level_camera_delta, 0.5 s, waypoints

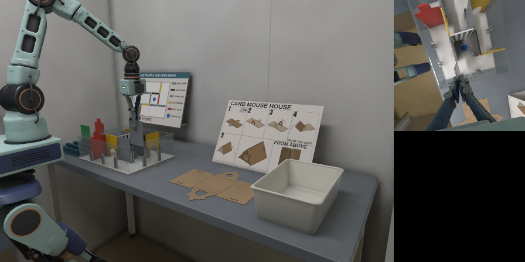R -267 230 1162, -1 100 0, 61 0 79, 3. Base. Camera 427, -1 23 97, 100 2 0

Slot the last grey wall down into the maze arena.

R500555500500500500498 B500500500
